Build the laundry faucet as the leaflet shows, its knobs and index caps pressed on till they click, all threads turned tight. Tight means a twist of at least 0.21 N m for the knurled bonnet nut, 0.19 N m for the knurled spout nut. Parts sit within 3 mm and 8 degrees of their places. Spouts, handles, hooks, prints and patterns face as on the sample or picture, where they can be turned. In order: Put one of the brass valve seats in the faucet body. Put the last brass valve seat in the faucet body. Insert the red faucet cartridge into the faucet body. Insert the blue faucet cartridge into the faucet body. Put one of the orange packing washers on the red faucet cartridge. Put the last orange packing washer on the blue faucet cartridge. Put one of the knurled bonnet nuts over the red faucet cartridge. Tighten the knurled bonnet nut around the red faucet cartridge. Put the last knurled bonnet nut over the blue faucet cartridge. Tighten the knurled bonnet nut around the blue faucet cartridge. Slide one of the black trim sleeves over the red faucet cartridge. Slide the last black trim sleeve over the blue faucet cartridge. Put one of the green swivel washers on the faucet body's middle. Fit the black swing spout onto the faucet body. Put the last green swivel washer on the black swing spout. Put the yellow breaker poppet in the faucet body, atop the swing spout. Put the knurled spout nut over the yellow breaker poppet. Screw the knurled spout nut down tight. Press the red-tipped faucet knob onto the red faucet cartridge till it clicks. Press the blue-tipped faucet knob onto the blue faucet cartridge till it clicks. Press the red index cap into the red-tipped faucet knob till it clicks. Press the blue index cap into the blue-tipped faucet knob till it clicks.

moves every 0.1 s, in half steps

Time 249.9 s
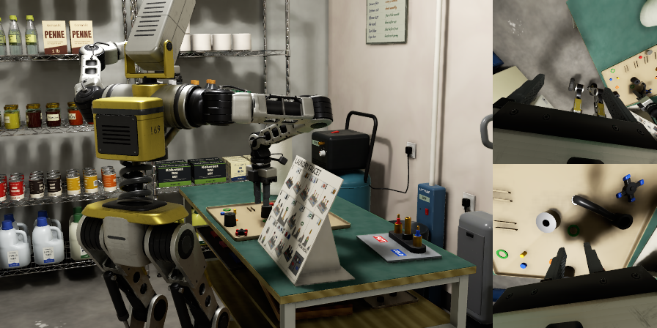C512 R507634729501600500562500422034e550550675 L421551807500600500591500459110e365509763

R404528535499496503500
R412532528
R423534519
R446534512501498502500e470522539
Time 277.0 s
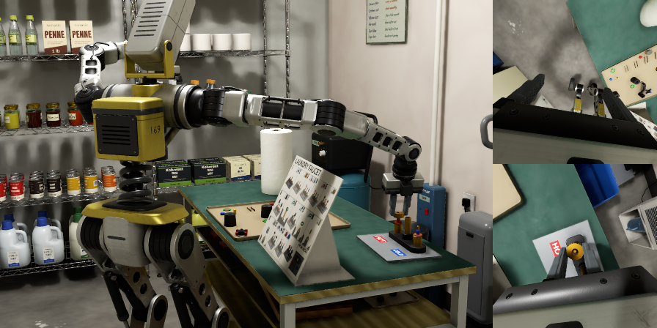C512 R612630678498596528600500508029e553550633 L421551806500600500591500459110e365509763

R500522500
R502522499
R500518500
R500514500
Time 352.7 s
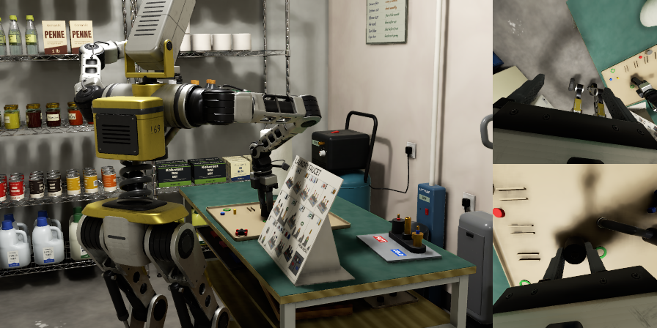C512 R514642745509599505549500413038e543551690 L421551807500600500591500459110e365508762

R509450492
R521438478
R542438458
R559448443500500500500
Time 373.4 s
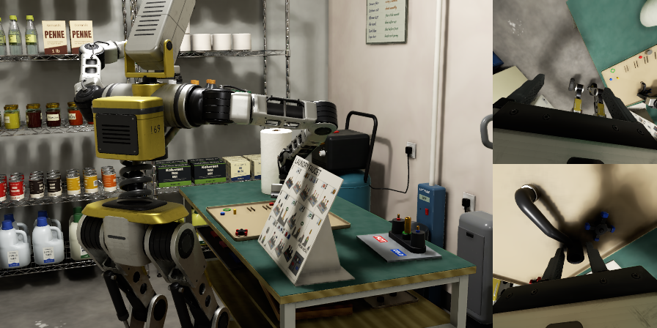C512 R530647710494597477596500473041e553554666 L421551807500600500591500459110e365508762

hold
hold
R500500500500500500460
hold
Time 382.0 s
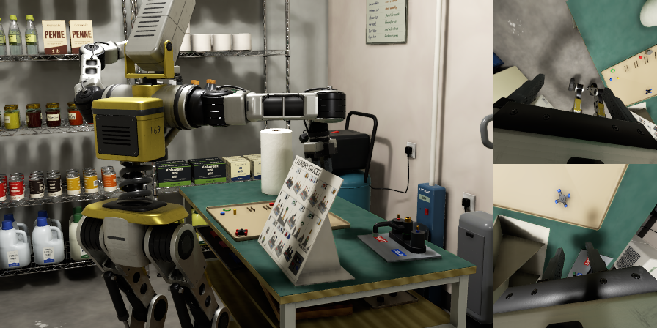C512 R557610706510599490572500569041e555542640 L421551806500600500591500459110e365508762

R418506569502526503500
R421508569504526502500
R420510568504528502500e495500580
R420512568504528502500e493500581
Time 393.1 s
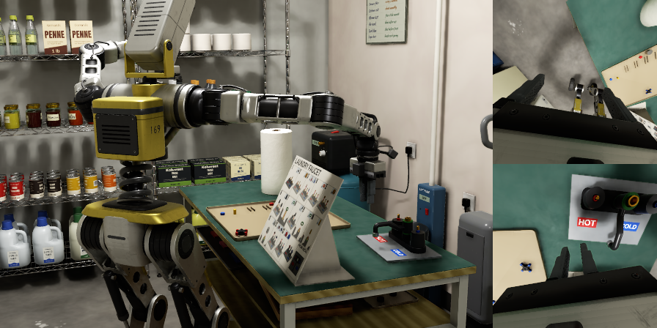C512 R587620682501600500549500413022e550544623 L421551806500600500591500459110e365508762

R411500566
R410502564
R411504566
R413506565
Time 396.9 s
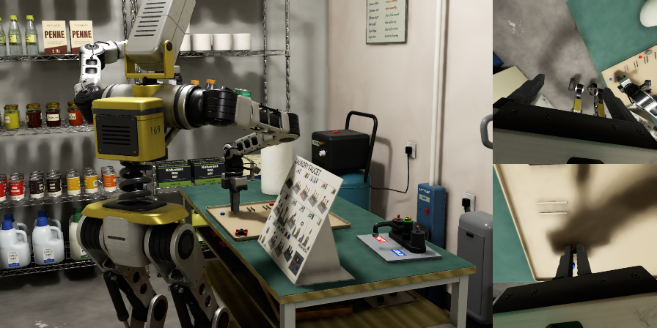C512 R486646754500600500549500413009e529564703 L421551806500600500591500459110e365508762

hold
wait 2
R500484500
R502468499
R514458489e522472489
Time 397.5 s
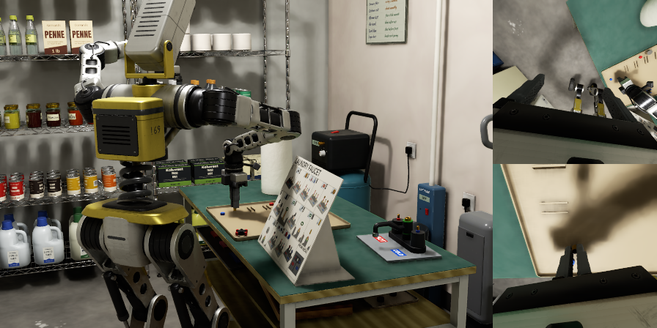C512 R486641754500600500549500413009e530563702 L421551807500600500591500459110e365508762

R532454476e537464475
R555456460
R573460446
R582464438
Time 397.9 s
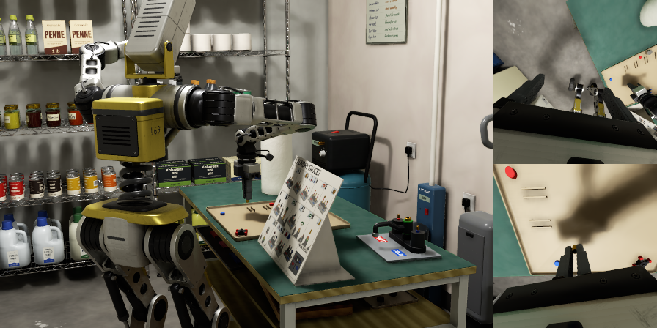C512 R500632744500600501549500413009e541555693 L421551806500600500591500459110e365508762

R585468436
R585472436
R585476436
R585478436
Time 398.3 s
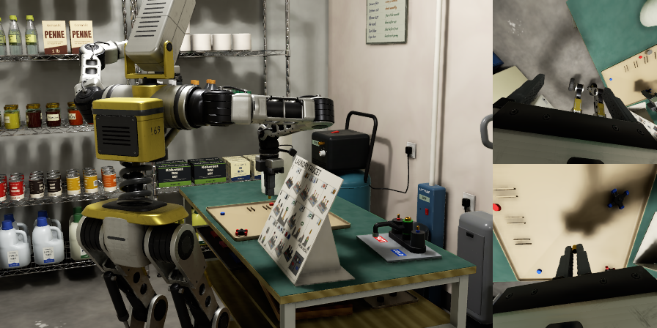C512 R519626730500600500549500413009e551550672 L421551806500600500591500459110e365508762

R588480437e523474407
R588480437
R587482435
R589484434
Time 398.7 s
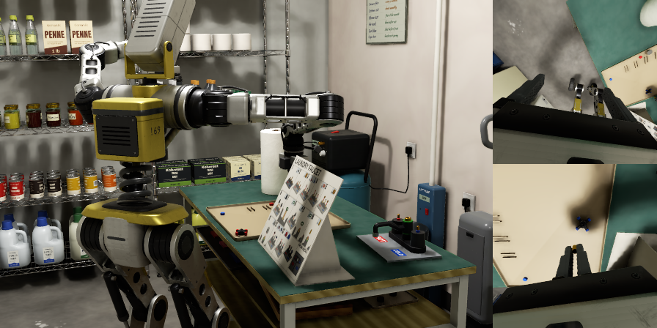C512 R539622717500600500549500413009e555546652 L421551806500600500591500459110e365508762

R589484434
R587484435
R588486437
R590488436
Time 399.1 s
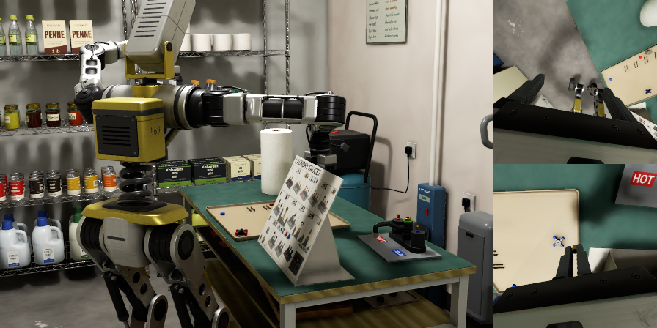C512 R558618703500600500549500413009e554545634 L421551806500600500591500459110e365508762

R589488434
R589490434
R587492435
R589492434
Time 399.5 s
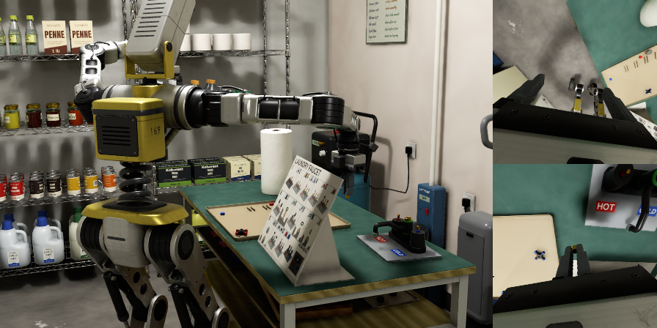C512 R578616688500600500549500413009e551545624 L421551806500600500591500459110e365508762

R589494434
R589496434
R589498434
R589502434
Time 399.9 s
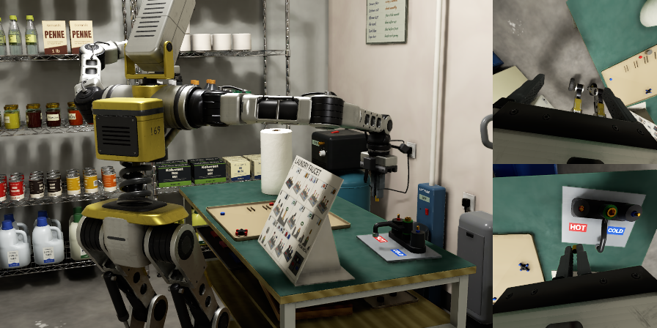C512 R598615674499600500549500413009e550545622 L421551806500600500591500459110e365508762

R586506438
R578514443
R565520453
R542526470e513504532
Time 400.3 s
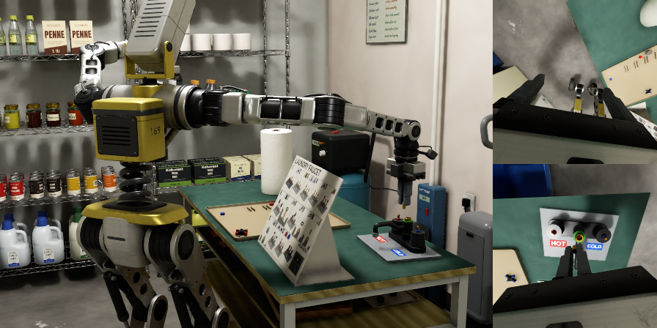C512 R614619663499600500549501413009e552546629 L421551806500600500591500459110e365508762

R519528486e506500522
R507520496
R502512499
R500506500
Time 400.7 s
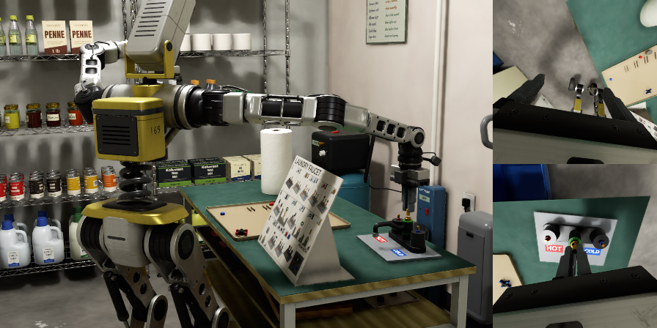C512 R615623662500600500549500413009e553546632 L421551806500600500591500459110e365508762

R500504500
hold
R500502500
hold
hold
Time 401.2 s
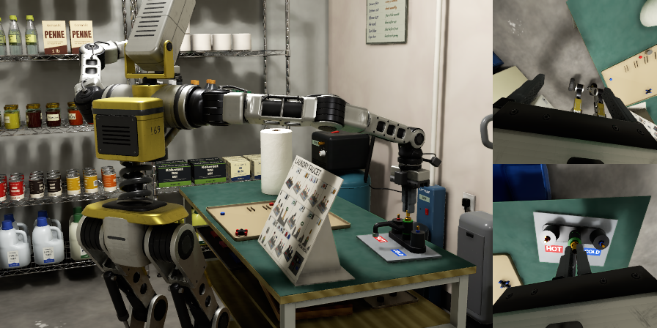C512 R615623662500600500549500413009e553547632 L421551806500600500591500459110e365508762

hold
R500508500
R501516502
R501516502
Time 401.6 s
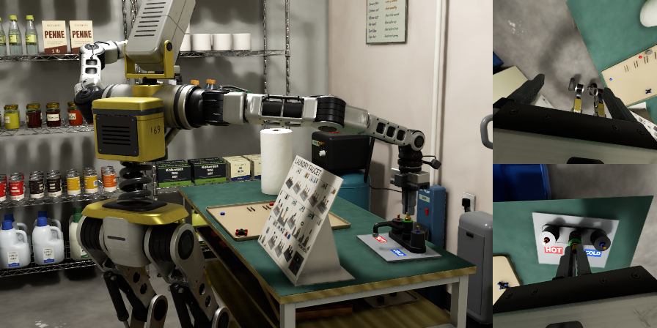C512 R616625662500600500549500413009e553547633 L421551806500600500591500459110e365508762

R500512500
R500510500
R500508500
hold
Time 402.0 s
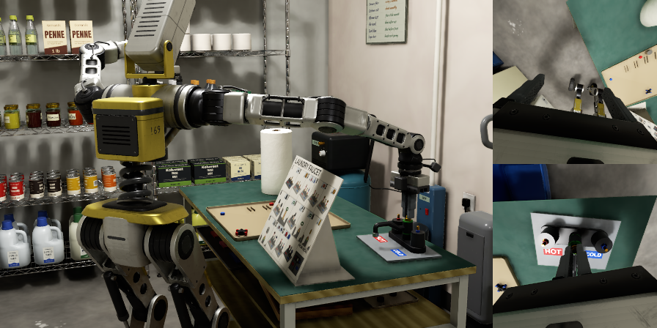C512 R616627662500600500549500413009e553548634 L421551806500600500591500459110e365508762

R500502500
hold
hold
R500502500500500500510
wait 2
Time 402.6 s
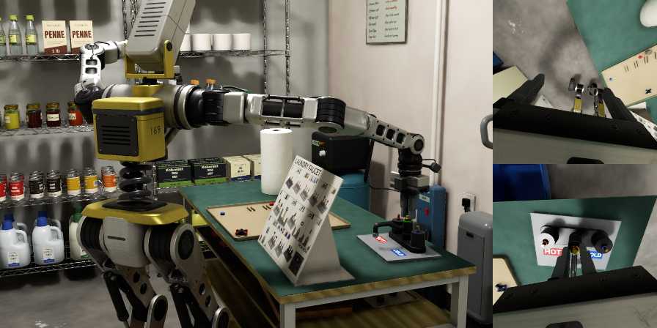C512 R616628662500600500549500413019e553548634 L421551806500600500591500459110e365508762

hold
R500492500
R500480500
R493470511500498500500
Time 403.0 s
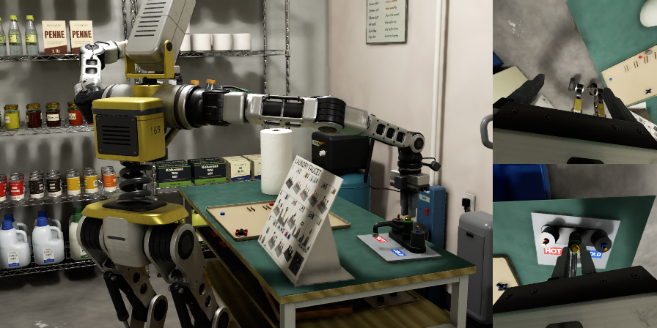C512 R616626662500600500549500413019e553547634 L421551807500600500591500459110e365508762

R481466530502494499500
R467470550502488496521
R453476569502482496500
R445484583502480496500
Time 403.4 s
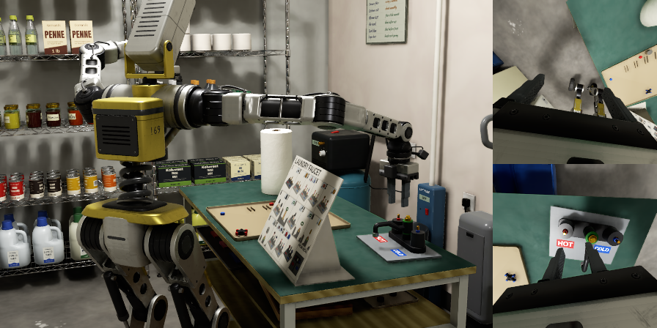C512 R608619672502600501557500418040e552545629 L421551806500600500591500459110e365508762

R444490588502478496500
R444496588503478498500
R442498589505478497500
R441500588505478497500
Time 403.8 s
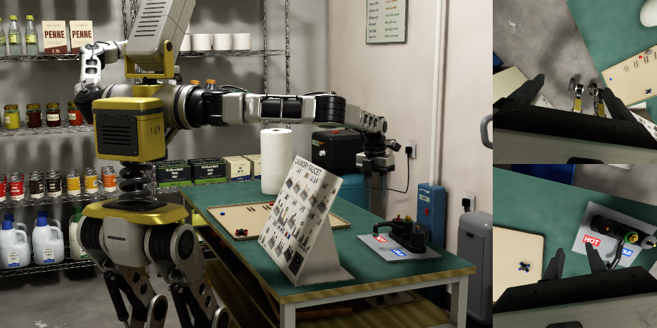C512 R596618691505600504570500428040e553545631 L421551806500600500591500459110e365508762

R442502589503478498500
R444504588503478498500e510498543
R443506586505478497500e509494546
R443506586505478497500
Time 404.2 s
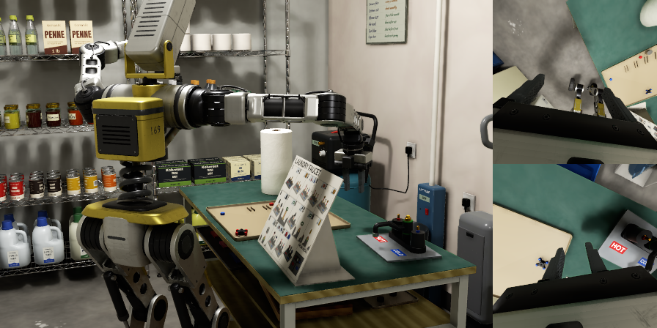C512 R582618711506599508581500441040e555545641 L421551807500600500591500459110e365508762

R442506589505478497500
R442508589505478497500
R441510588505478497500
R443510586505478497500
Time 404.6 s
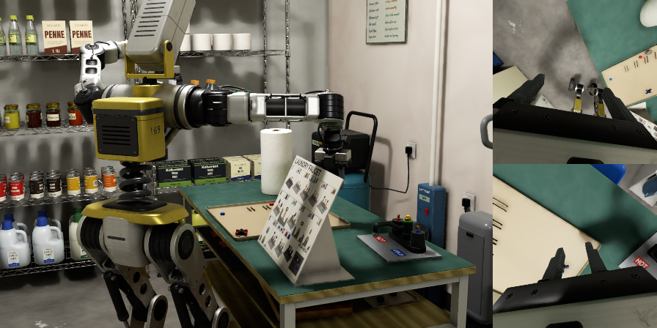C512 R569620730507599513590500456040e555546654 L421551806500600500591500459110e365508762

R443512586506478499500
R442512589506476499500
R443514586506478499500
R443514586506478499500e479508574
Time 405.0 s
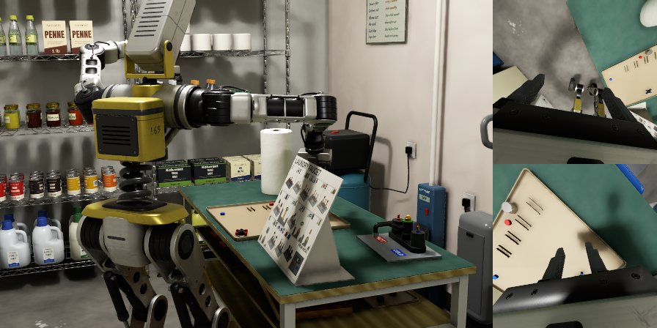C512 R556623749505598518596500472040e552548670 L421551807500600500591500459110e365508762

R443516586506478499500e473508579
R441518588506478499500
R443520586506478499500
R444524585506478499500
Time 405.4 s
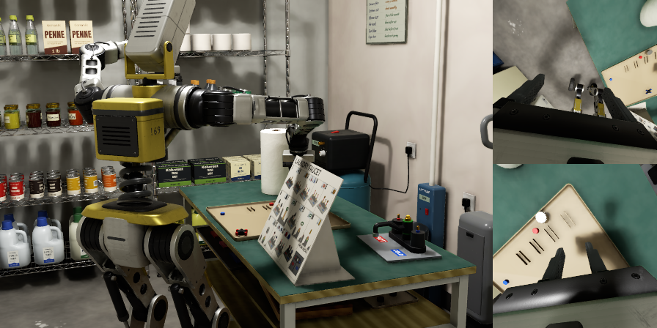C512 R543627768503597523599500489040e545551687 L421551806500600500591500459110e366508762

R443528584506478499500
R447532574504480500500
R457534564504482500500
R471534545504486500500
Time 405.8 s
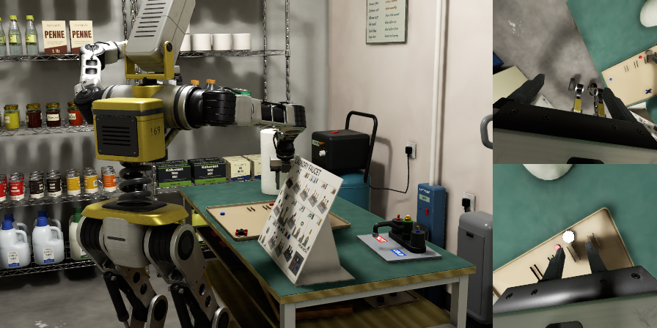C512 R531634785499597526600500504040e532558702 L421551807500600500591500459110e366508762

R484532524
R494524509503498501500
R499514503
R500508500
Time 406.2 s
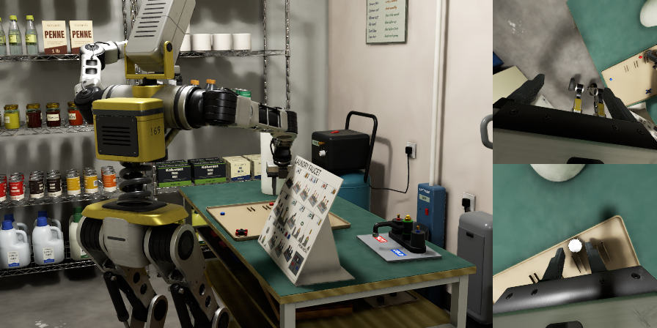C512 R529639788498596528600500508040e527562705 L421551806500600500591500459110e366508762

R500506500
hold
hold
R500500500
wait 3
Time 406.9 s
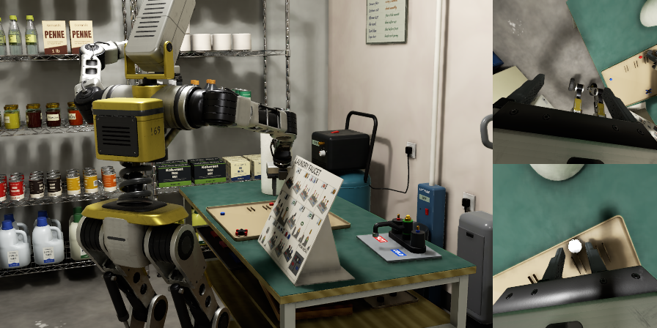C512 R529640788498596528600500508040e527563705 L421551806500600500591500459110e366508762

R500508500
R500518500
R500524500
R500526500
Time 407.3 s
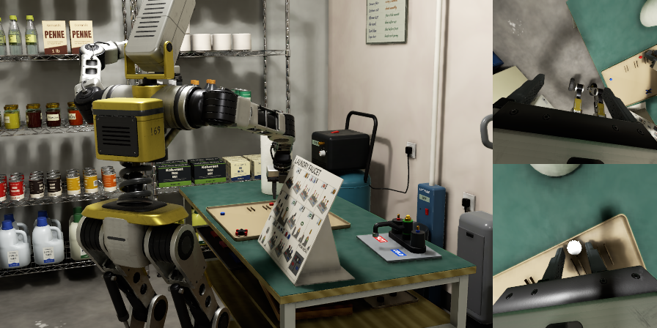C512 R529644788498596527600500508040e525565706 L421551806500600500591500459110e366508762

R500524500
R500518500
hold
R500502500
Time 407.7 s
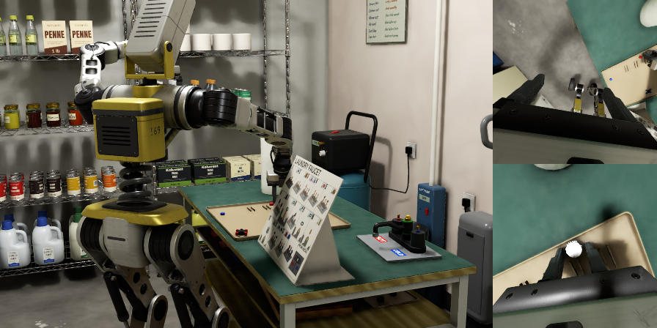C512 R529647788498596528600500508040e523567706 L421551806500600500591500459110e366508762

R500500500500500500460
hold
hold
hold
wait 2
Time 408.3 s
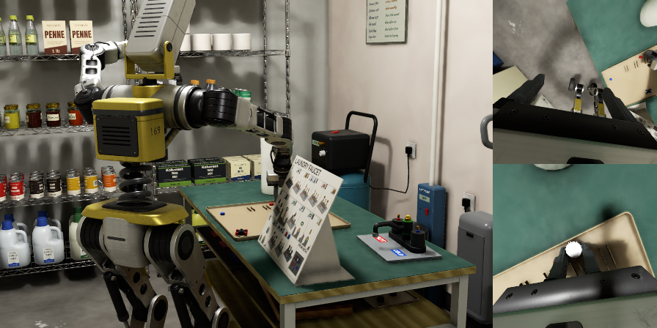C512 R529647788498596528600500508027e523567706 L421551806500600500591500459110e366508762

R500486500
R502470499
R511456487
R521452469
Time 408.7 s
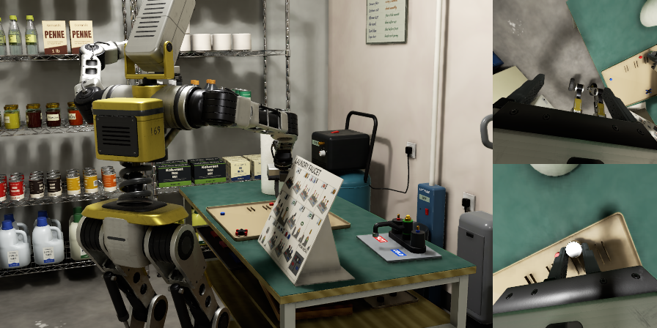C512 R530640786498596528600500508027e528564704 L421551807500600500591500459110e366508762

R535454446
R547458427
R555462417
R556466415
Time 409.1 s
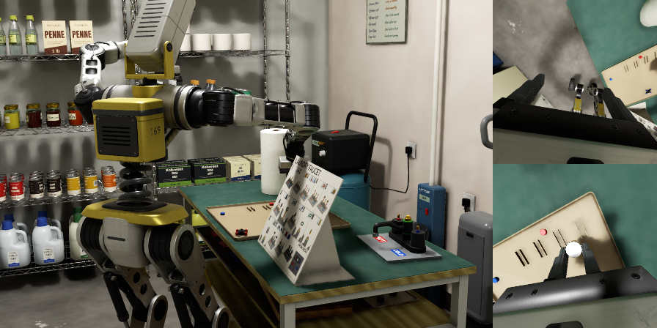C512 R541631770498596528600500508027e543556689 L421551806500600500591500459110e366508762

R557472414
R557474414
R557476414e530474411
R558478411
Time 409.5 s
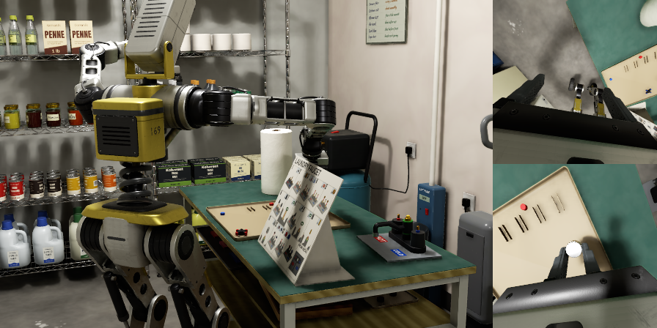C512 R554626751498596528600500508027e552551669 L421551806500600500591500459110e366508762

R558480411
R558480411
R559480412
R559482412
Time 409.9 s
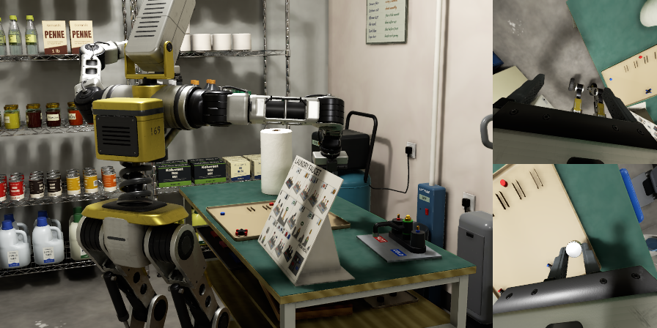C512 R568621731498596528600500508027e555548650 L421551806500600500591500459110e366508762

R558484411
R558486411
R558486411
R560488410
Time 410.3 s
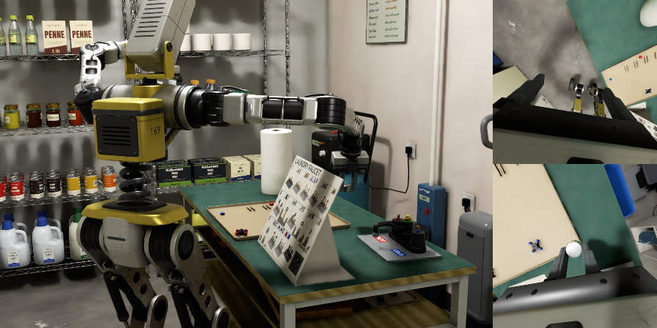C512 R581618711497596528600500508027e554546634 L421551806500600500591500459110e365508762

R560488410
R561490411
R558492411499500498500
R558492411
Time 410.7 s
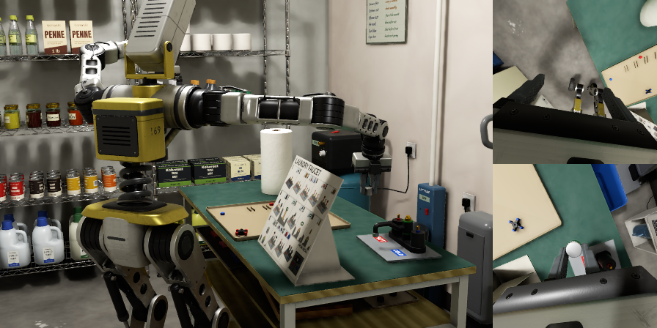C512 R594616692498596528600500508027e551545624 L421551807500600500591500459110e365508762

R560494410
R560498410
R560502410
R559506412
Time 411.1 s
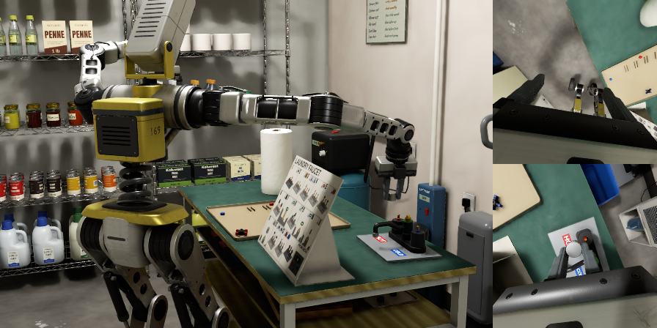C512 R608616672498596528600500508027e549545620 L421551806500600500591500459110e365508762

R550514425
R540522438
R525526464
R511526484
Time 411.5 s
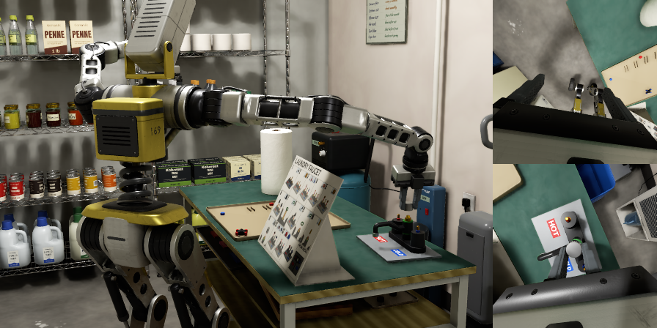C512 R615621661497596528600500508027e551546624 L421551806500600500591500459110e365508762

R502520496
R502508499
R500502500
hold
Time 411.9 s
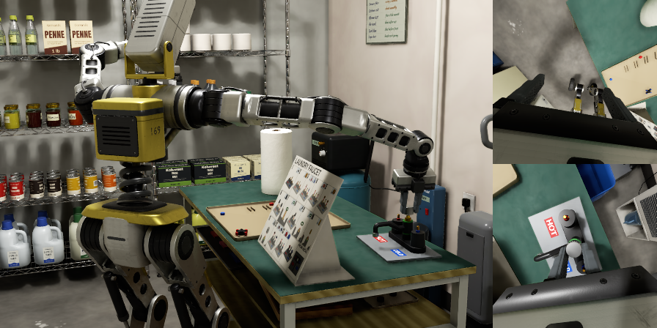C512 R615623661498596528600500508027e551547626 L421551806500600500591500459110e366508762

hold
R500500500
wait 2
R500508500
R499518498
R499518498
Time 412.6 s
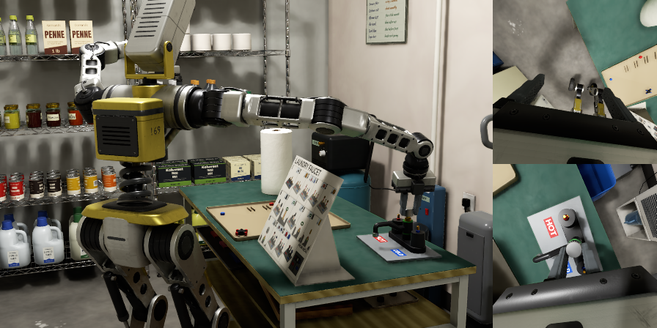C512 R615625661498596528600500508027e551548627 L421551806500600500591500459110e366508762

R500514500
R500510500
R500508500
R500508500
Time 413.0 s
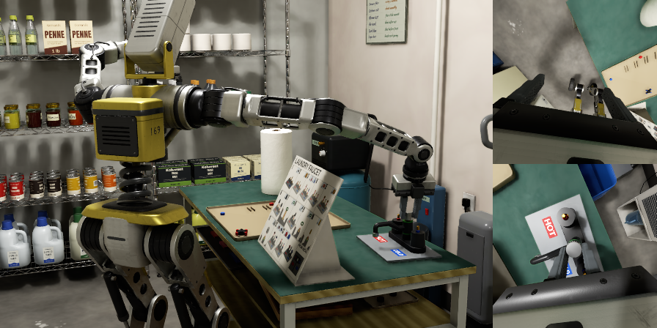C512 R615627661498596528600500508027e552549628 L421551807500600500591500459110e366508762

hold
hold
R500508500500500500510
R500508500500500500508
hold
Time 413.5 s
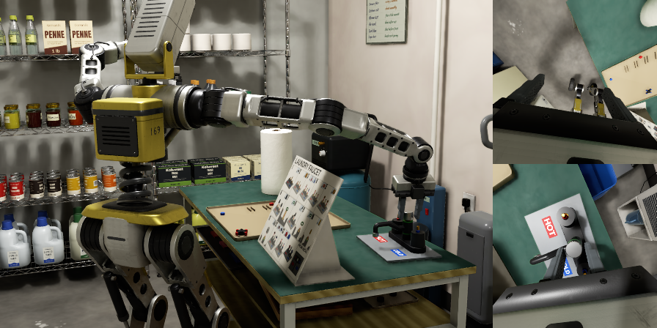C512 R615628661497596528600500508037e552549628 L421551806500600500591500459110e365508762

hold
R498498501492500498500
R499498503477500497500
R500496504467500499500
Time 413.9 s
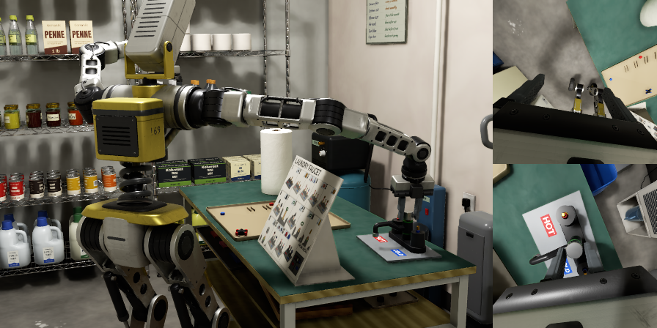C512 R615628661499598520600500508035e552548628 L421551806500600500591500459110e366508762

R499494505464500499500
R499494503471500499500
R501496502486500499500
hold
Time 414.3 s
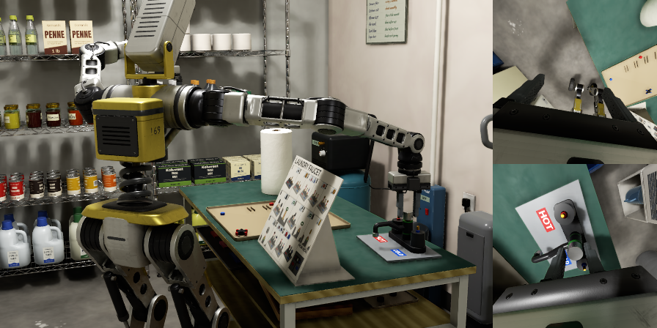C512 R615627662500600500600500508035e553549633 L421551807500600500591500459110e366508762

hold
R500500500502500499465
hold
R499500498500500500500
